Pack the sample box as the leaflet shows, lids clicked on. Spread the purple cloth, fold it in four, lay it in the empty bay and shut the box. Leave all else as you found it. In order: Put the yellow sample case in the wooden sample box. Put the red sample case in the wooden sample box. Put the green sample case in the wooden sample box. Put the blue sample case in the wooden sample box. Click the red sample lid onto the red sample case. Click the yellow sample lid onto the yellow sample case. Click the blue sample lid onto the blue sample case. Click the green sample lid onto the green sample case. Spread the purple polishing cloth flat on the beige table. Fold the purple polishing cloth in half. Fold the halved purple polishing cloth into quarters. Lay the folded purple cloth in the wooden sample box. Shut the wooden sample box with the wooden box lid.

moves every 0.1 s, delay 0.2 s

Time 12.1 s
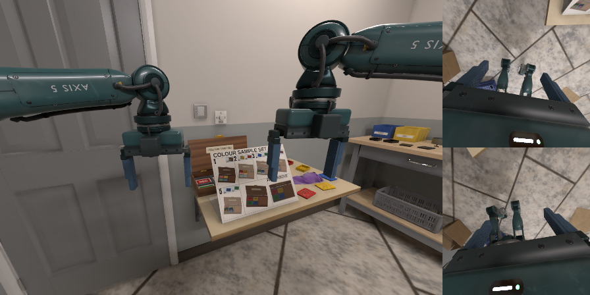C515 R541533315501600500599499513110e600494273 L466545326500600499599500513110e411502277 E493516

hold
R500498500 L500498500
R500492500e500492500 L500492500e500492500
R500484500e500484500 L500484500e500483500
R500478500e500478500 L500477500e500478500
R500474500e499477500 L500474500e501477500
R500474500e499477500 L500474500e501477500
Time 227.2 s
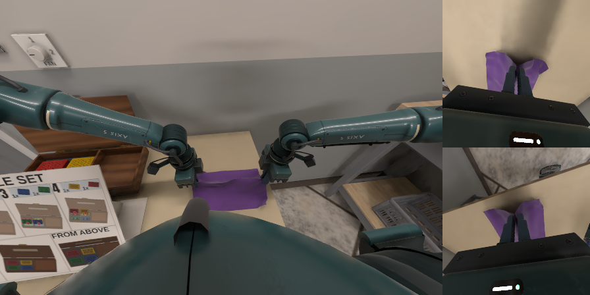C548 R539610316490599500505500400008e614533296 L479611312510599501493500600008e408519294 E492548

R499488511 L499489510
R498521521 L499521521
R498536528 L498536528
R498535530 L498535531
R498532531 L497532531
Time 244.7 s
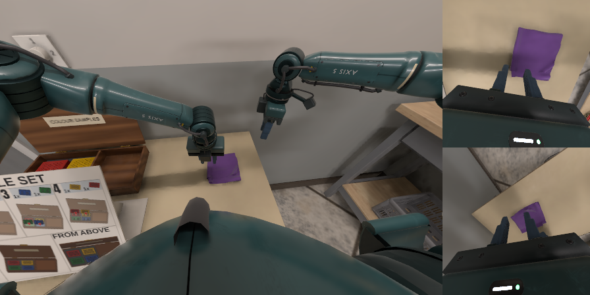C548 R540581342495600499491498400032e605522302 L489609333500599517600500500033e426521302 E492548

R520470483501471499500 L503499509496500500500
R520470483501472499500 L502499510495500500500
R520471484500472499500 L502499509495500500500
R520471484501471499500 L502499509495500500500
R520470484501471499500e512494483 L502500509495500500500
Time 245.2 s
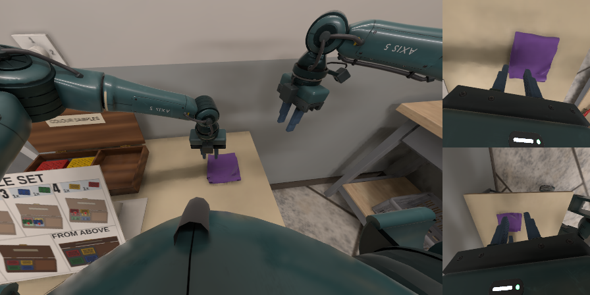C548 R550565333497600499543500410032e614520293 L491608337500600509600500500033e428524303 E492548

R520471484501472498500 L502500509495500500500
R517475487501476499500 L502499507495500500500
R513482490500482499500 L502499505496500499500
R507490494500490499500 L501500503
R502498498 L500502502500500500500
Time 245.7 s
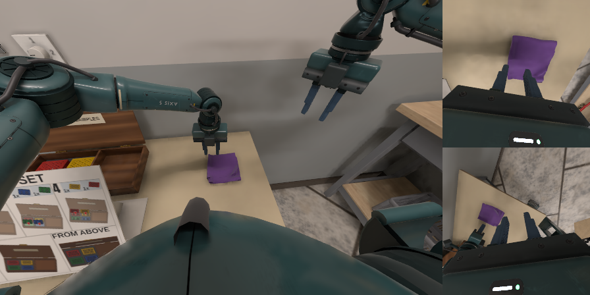C548 R560552326499600500578501438032e620519285 L492608341500600500600500500033e432528304 E492548

hold
R500502501 L500502500
hold
hold
hold
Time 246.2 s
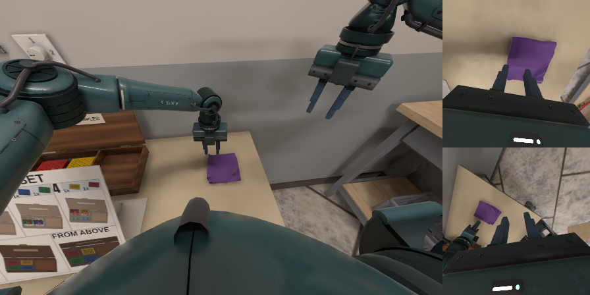C548 R560551325500600500580500440032e620519285 L492609342500600500600500500033e432528304 E492548

L500509498500499500524
L500520495500497500500
L499531492500495500500
L499535492500495500500
L500533494500496500500e505514501
L500527497
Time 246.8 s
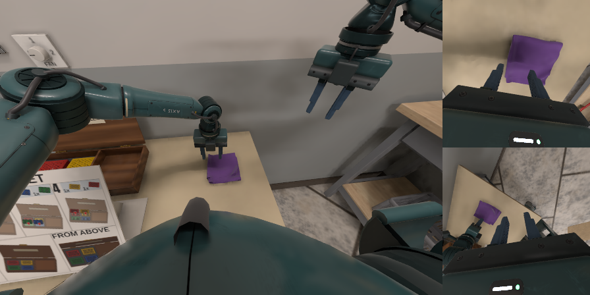C548 R560551325500600500580500440032e620519285 L492618339500600500600500505057e432534304 E492548

L500520499500499500500
L499515500
L500509500
L500505500
hold
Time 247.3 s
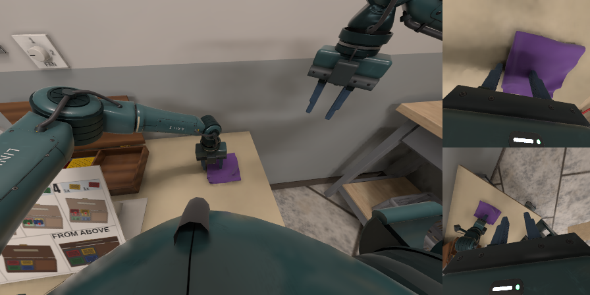C548 R560552325500600500580500440032e620519285 L492630338500600500600500508057e435540304 E492548

hold
R500501500
hold
R500500500
L500503500
L500504500
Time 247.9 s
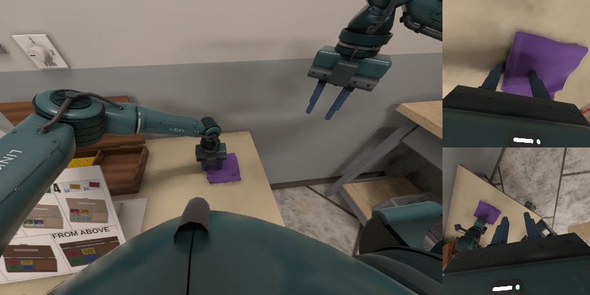C547 R560552325500600500580500440032e620519285 L492631338501600500600499508056e434540305 E492548

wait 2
L499504499500500501460
L499504499500500501460
L499504500500500501460
L498504500499500501490
L498504499499499501490
L498504499500499501490
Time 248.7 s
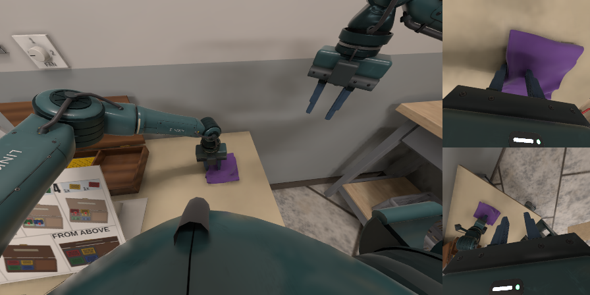C547 R560552325500600500580500440032e620519285 L492631338501600501600499508031e434540305 E492548

L499504499500500501490
L498504499500500501490
L498504499499500501491
L498504500499500501493
L499504500500500501495
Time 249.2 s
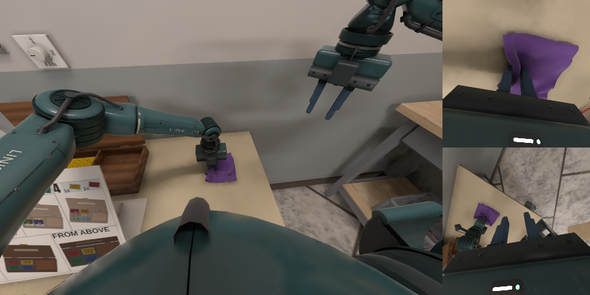C548 R560552325500600500580500440032e620519285 L492631338501600501600499509011e434540305 E492548

L498504499500500501495
L498504499500500501495
hold
hold
hold
L500494500
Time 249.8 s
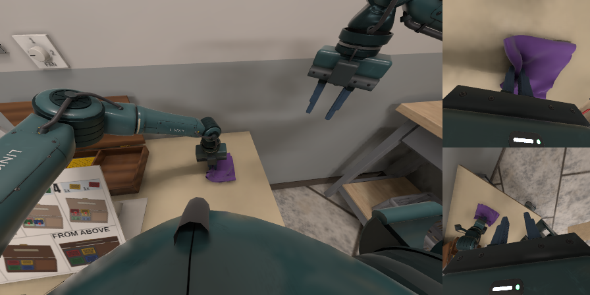C547 R560552325500600500580500440032e620519285 L492631338501600501600499509009e434540305 E492548

L501483500
L504471500
L505464499
L505460500
L505460501
L506461501
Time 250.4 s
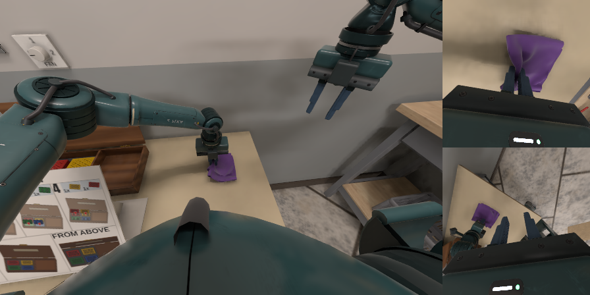C548 R560551325500600500580500440032e620519285 L493618338500600501600500509009e433531304 E492548

L507461500
L506461500
L505461501e503478496
L500458505499499500500e501478495
L494456509499498500500e498479494
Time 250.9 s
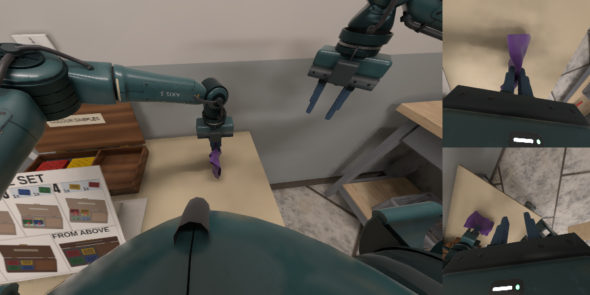C548 R560552325500600500580500440032e620519285 L496597338500600500600500509009e433520303 E492548

L489460512500498500500
L487468511500498500500
L492482507500498500500
L497494503
hold
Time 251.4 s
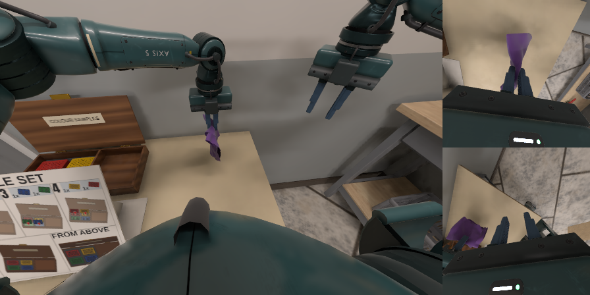C548 R560551325500600500580500440032e620519285 L492576343500600500599500512009e431512300 E492548

hold
hold
hold
L500501500
hold
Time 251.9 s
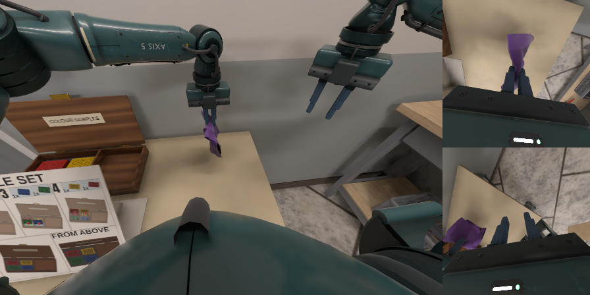C548 R560551325500600500580500440032e620519285 L492576343500600500599500513009e431512300 E492548

L500501500
hold
hold
hold
hold
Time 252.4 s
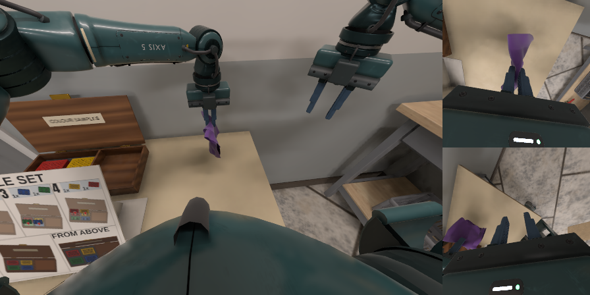C548 R560551325500600500580500440032e620519285 L492576343500600500599500513009e431512300 E492548

hold
hold
hold
hold
B500503500
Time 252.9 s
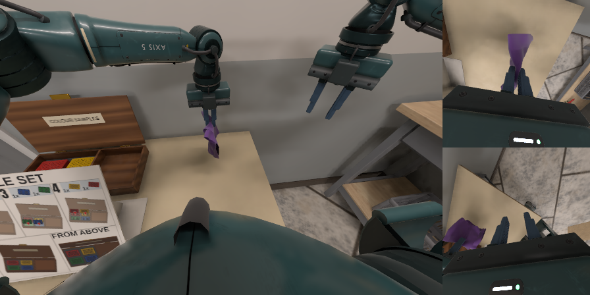C548 R560551325500600500580500440032e620519285 L492576343500600500599500513009e431512300 E492548

B500507500
B500511500
B500515500
B500519499
B500522499
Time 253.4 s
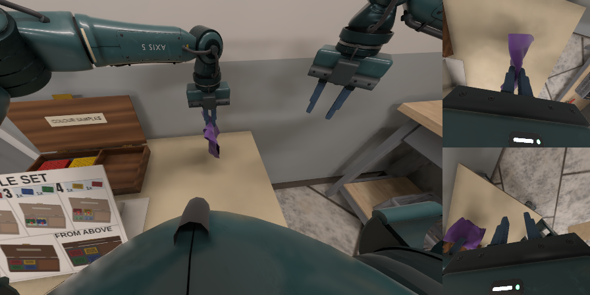C548 R560551325500600500580500440032e619519285 L492576343500600500599500513009e431512300 E492548

B500525499
B500528500
B501531499
B501534499
B500536499
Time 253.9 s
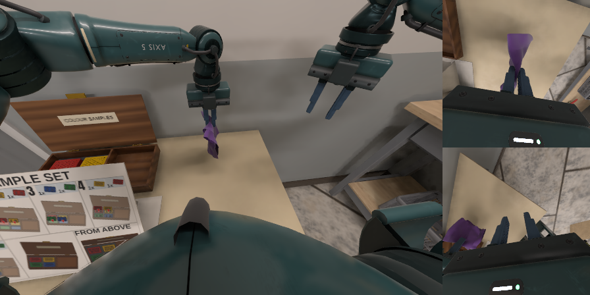C548 R560551325500600500580500440032e618519285 L492576343500600500599500513009e430512300 E492548

B500537499
B500538499
B500539499
B500539499
B501539499
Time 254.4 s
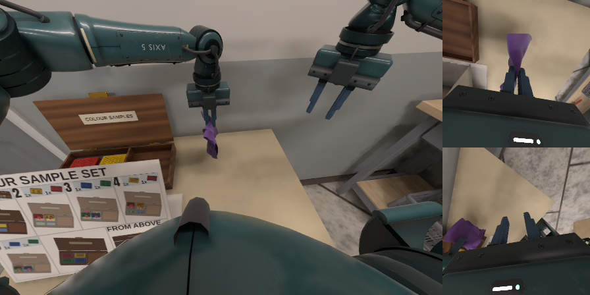C548 R560551325500600500580500440032e618519285 L492576343500600500599500513009e429512300 E492548

B501538499
B500537499
B500535499
B500534499
B500531500
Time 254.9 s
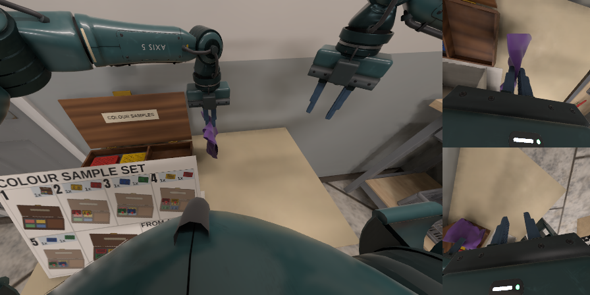C548 R560551325500600500580500440032e618519285 L492576343500600500599500513009e430512300 E492548

B500529500
B501525499
B501522499
B500519500
B500515500
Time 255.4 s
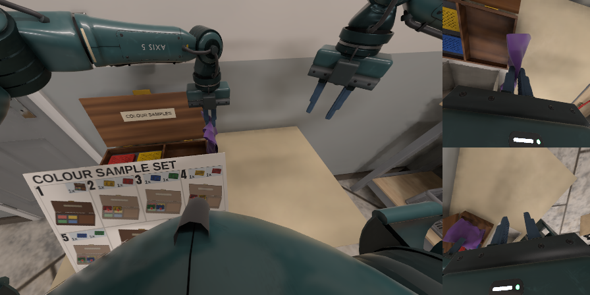C548 R560551325500600500580500440032e619519285 L492576343500600500599500513009e431512300 E492548

B500511499
B500507499
hold
L500500500
hold
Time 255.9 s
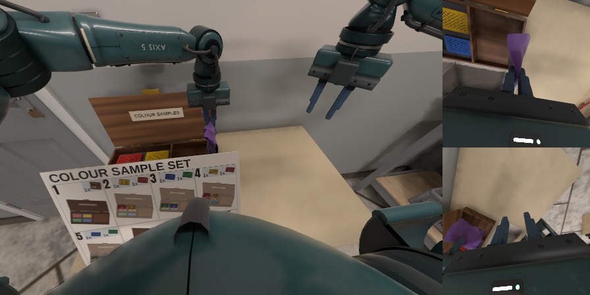C548 R560551325500600500580500440032e620519285 L492576343500600500599500513009e431512300 E492548

hold
hold
hold
hold
hold
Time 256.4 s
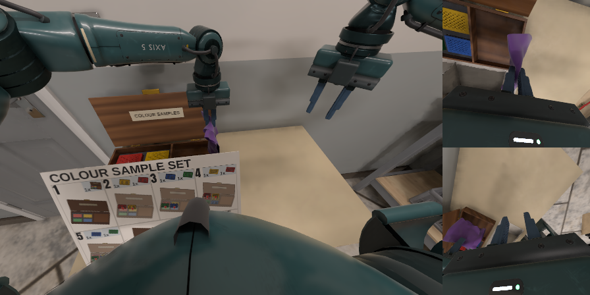C548 R560551325500600500580500440032e620519285 L492576344500600500599500513009e431512300 E492548

hold
hold
L492509502500499500500
L485517503500498500500
L488515502
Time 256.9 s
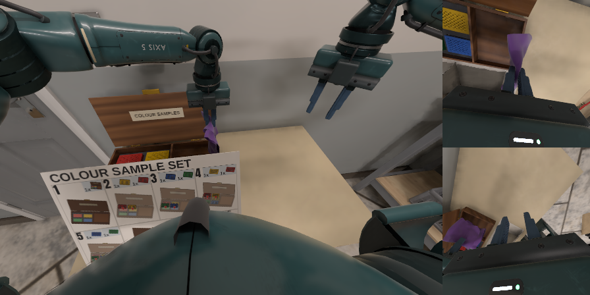C548 R560551325500600500580500440032e620519285 L492577344500600500599500513009e431512300 E492548

L496506501
L500502500
hold
L500501500
hold
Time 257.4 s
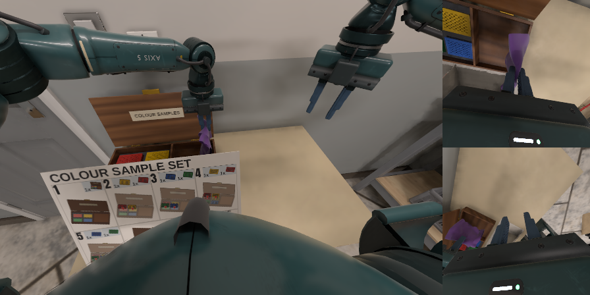C548 R560551325500600500580500440032e620519285 L488582344500600500599500515009e428514300 E492548

hold
hold
hold
hold
L501499500
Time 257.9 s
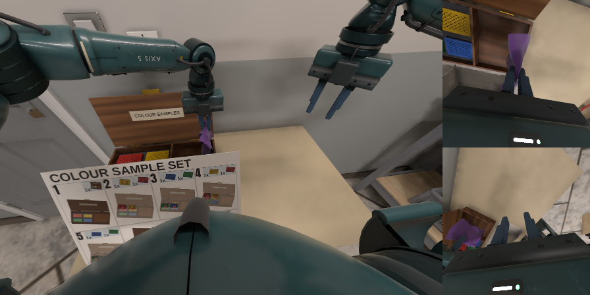C548 R560551325500600500580500440032e620519285 L488582344500600500599500514009e428514300 E492548

hold
hold
hold
hold
hold
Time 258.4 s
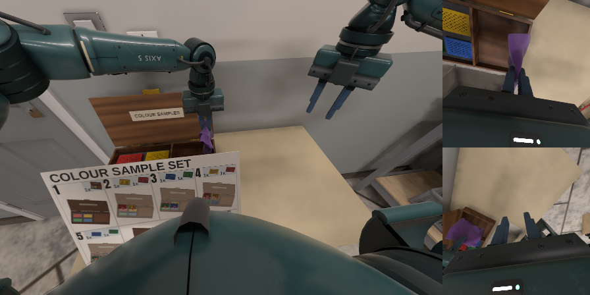C548 R560551325500600500580500440032e620519285 L488582344500600500599500514009e428514300 E492548

hold
hold
hold
hold
hold
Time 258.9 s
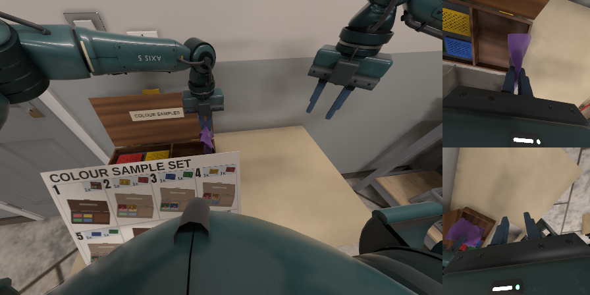C548 R560551325500600500580500440032e620519285 L488582344500600500599500514009e428514300 E492548

hold
hold
hold
hold
hold
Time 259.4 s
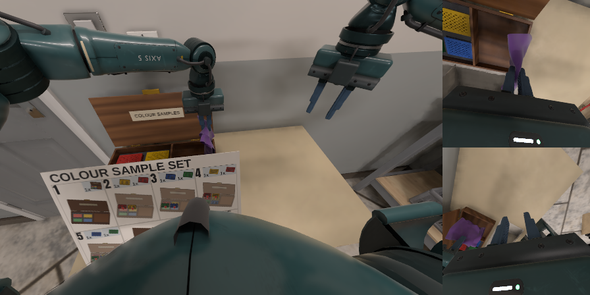C548 R560551325500600500580500440032e620519285 L488582344500600500599500514009e428514300 E492548

hold
L499508500
L498518500
L497527500
L497530499
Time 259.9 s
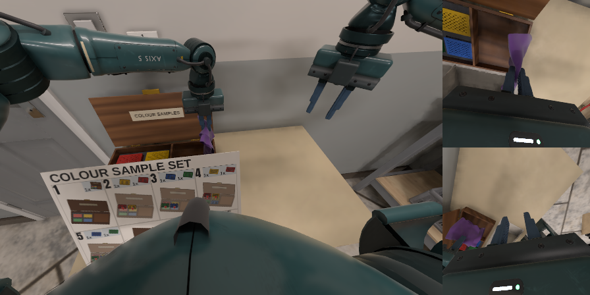C548 R560551325500600500580500440032e620519285 L488584344500600500599500514009e428516301 E492548

L498530499
L498530500
L496531500
L491531499
L484530497e490510499
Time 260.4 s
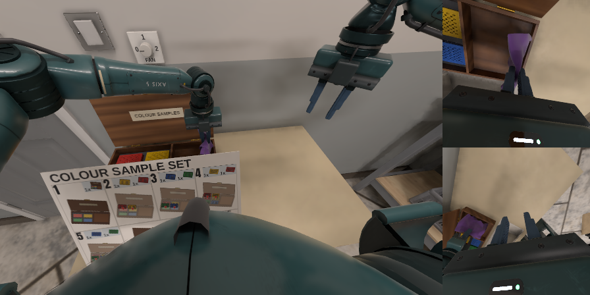C548 R560551325500600500580500440032e620519285 L487600344500600500599500514009e428524302 E492548

L479527497
L475525497
L474524496
L475521496
L478518497
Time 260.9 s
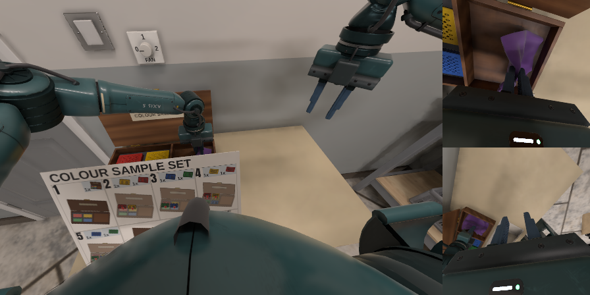C548 R560551325500600500580500440032e620519285 L477615343500600500599500514009e420530301 E492548

L480515497
L483512497500499500500
L485509498
L489507499
L494504499
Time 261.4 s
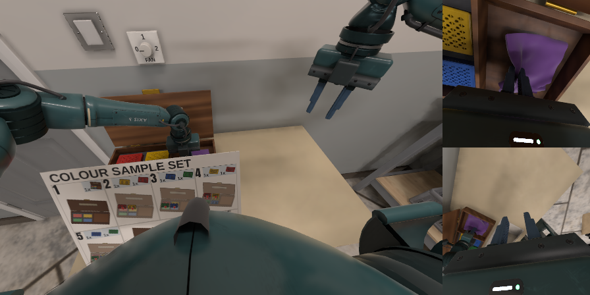C548 R560551325500600500580500440032e620519285 L466623341500600500599500515009e413533299 E492548

hold
hold
hold
hold
hold
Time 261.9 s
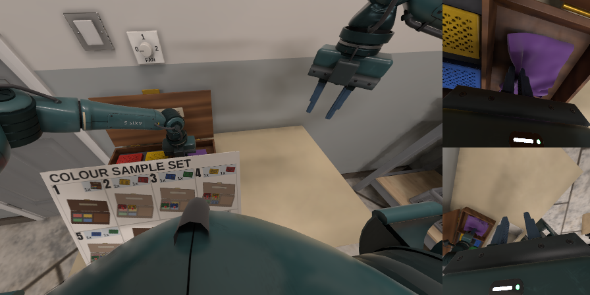C548 R560551325500600500580500440032e620519285 L463625341500600500599500515009e412534298 E492548

L500500500500500500518
L499500500
hold
L498500500
L496499499
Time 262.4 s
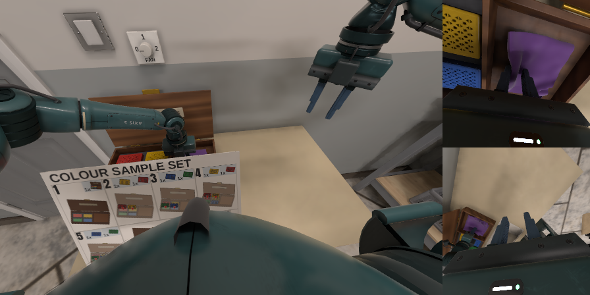C548 R560551325500600500580500440032e620519285 L463625341500600500599500515027e412534298 E492548

L494496499
L494487499
L495477499
L498469500
L503467500
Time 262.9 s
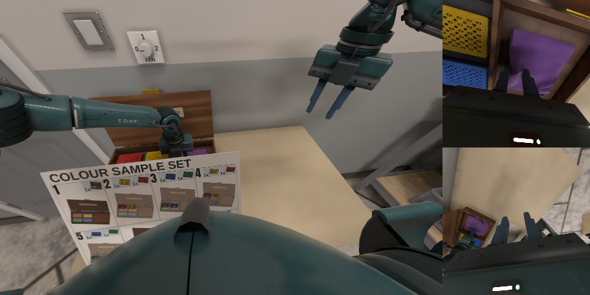C548 R560551325500600500580500440032e620519285 L461619340500600500599500515027e409531297 E492548

L511466502e506479500
L518466502
L518470502
L514478502
L508488502
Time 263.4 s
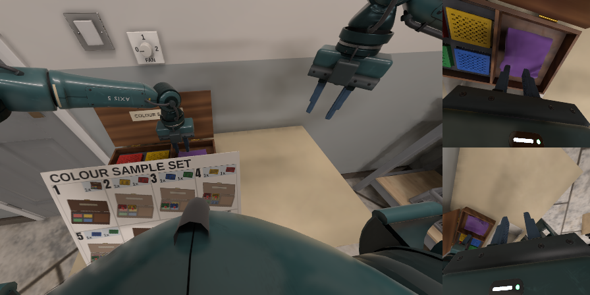C548 R560551325500600500580500440032e620519285 L466602341500600500599500515027e411521296 E492548

L503497501
hold
L500502500
hold
hold
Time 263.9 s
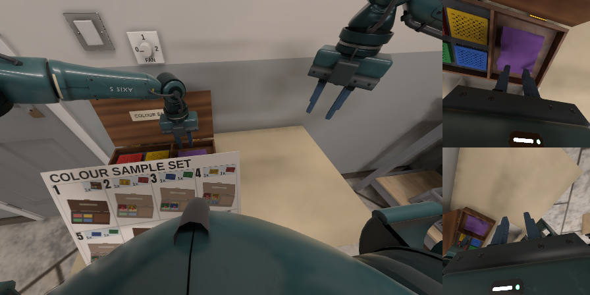C548 R560551325500600500580500440032e620519285 L469599341500600500599500515027e413520297 E492548

hold
L490486501500500500540
L479471502500500500540
L470456504500500500540
L465449504500501500540
L462445504500500500532
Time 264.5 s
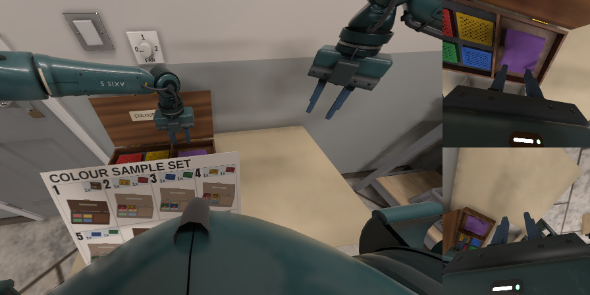C548 R560551325500600500580500440032e620519285 L463591342500600500599500515045e407516293 E492548

L461445506501500500500e483478479
L465450517509500502500
L470457530518500504500
L479469543524500504500
L486479550526500504500
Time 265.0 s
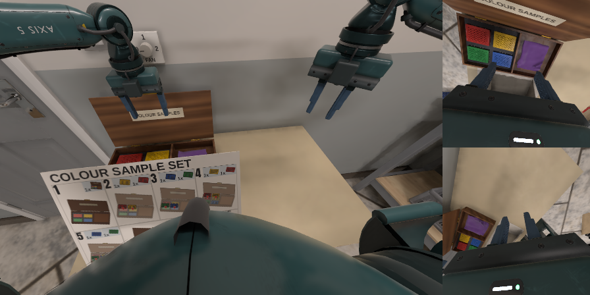C548 R560551325500600500580500440032e620519285 L444563348499600509599500515082e398506282 E492548

L492486546524500504500
L496490537520500503500
L498496521512500502500
L500500508505500501500
L501502501
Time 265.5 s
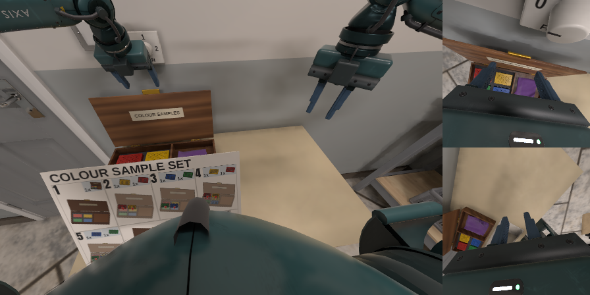C548 R560551325500600500580500440032e620519285 L438554370493588547599500515082e398505282 E492548

hold
hold
L500501500
hold
hold
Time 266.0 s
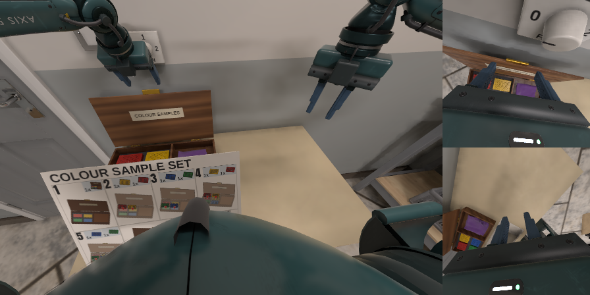C548 R560551325500600500580500440032e620519285 L438554371492587549599500515082e398505282 E492548

L500506503500500500493e502499501
L500512506
L501517509
L500520510
L500518509
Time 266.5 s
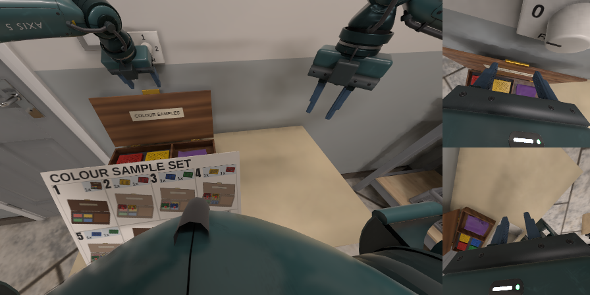C548 R560551325500600500580500440032e620519285 L438559373492587549599500515075e399507284 E492548

L500513507
L500509505
L499506503
hold
hold
